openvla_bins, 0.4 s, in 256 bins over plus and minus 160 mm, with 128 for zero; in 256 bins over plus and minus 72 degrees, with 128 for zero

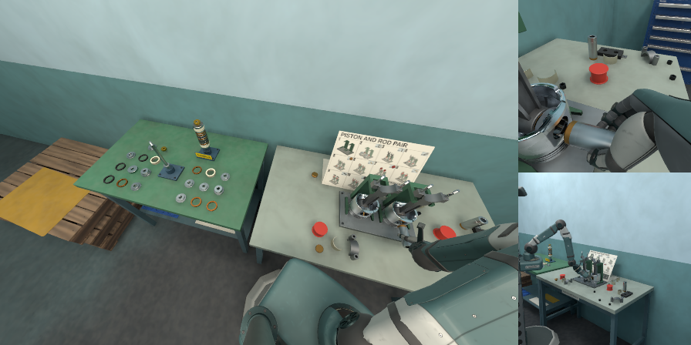R 633 280 745, -1 -4 100, 94 34 2, 29, tips 14 24 124, 21 68 125, 4 68 124. Base. Head 40 55. Camera 842, 0 -57 -82

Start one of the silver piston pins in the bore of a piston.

128 123 132 132 130 129 36 129 128 128 128 128 128 128 128 128 128 128 128 128 128
